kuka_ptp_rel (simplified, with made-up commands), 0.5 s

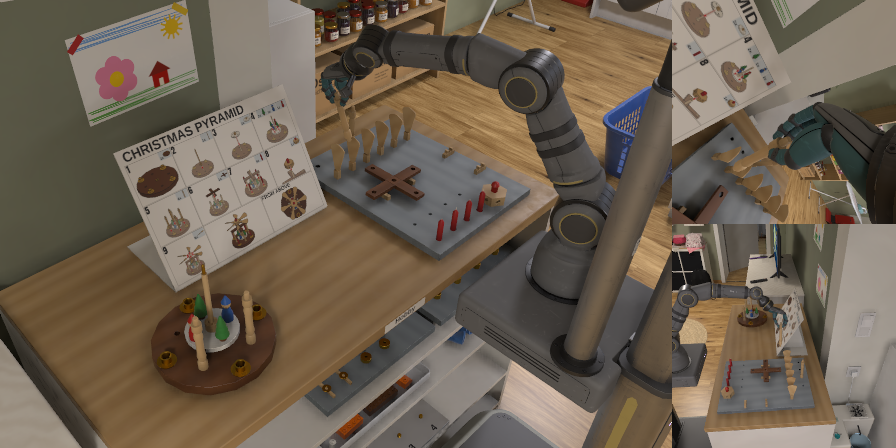R joints -18 25 -7 75 -25 41 18, 626 68 261, 10 -27 -96, 99 6 9, 11, tips 13 27 104, 20 51 105, 5 51 105. Torso joints 584. Base. Camera -308 984 971, 56 -54 -63, -69 -72 1

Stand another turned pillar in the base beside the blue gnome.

PTP_REL {A1 -7.60, A2 3.25, A3 4.51, A4 -2.71, A5 1.12, A6 1.41, A7 4.68}
GRIP(0.0)
